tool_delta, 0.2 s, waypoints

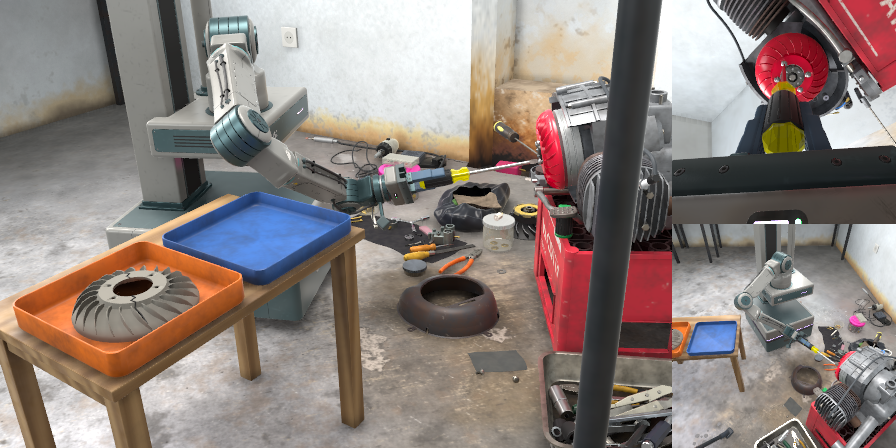R 204 593 1519, 98 -19 -11, 22 75 62, 31. Base. Camera 952, -2 42 91, 100 6 0

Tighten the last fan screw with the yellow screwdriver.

R501500498500500452490 B500500500
